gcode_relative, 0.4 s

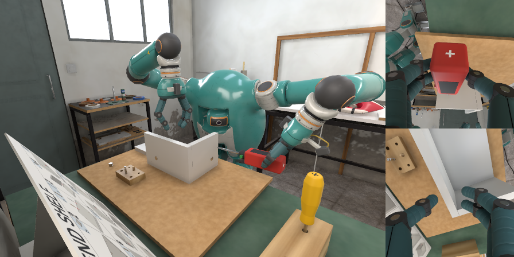R 508 44 195, -1 1 -100, -89 46 1, 35, tips 0 -27 146, 12 26 147, -12 25 147. L 455 334 115, -9 -51 -86, 99 -16 0, 35, tips 0 25 144, 12 -27 146, -12 -27 146. Base. Camera 1002 434 391, -80 -51 -32, -54 84 -3

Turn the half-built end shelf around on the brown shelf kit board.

T1 G91 G1 X9.1 Y-13.2 Z-16.1 A-0.7 B-0.5 C15.8 S35.8
T2 G91 G1 X0.0 Y0.0 Z0.0 A0.0 B0.0 C0.0 S20.5
